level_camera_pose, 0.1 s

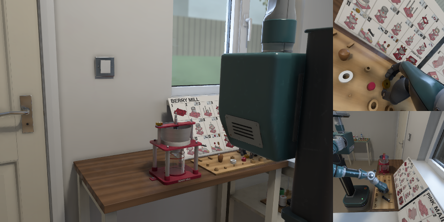R 378 420 1245, -1 100 0, -38 -1 92, 35, tips 14 22 124, 24 72 125, 6 72 125, -10 40 66, -21 39 60. Base. Camera 445, 0 18 98, 100 -2 0
R595605561499600500462499592035t500500500i500500500m500500500r500500500l500500500 B500500500

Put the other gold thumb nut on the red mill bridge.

R595605561500600500462499592027t501504500i500496500m500496500r500500499
